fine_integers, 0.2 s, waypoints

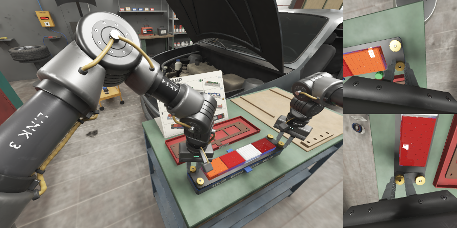R 643 -430 66, 0 0 -100, 68 73 0, 23. L 465 -33 66, 0 0 -100, -12 99 0, 23. Base. Camera 137 10 557, 80 10 -59, 12 -99 0
64320,-43015,6632,11456,29218,-10,2271,46496,-3250,6629,1832,-31343,-8,2270,0,0,0

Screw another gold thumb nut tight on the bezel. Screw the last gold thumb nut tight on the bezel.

64242,-42936,6604,11725,29115,-8,0,46514,-3197,6620,1704,-31351,-16,0,-11,1,0
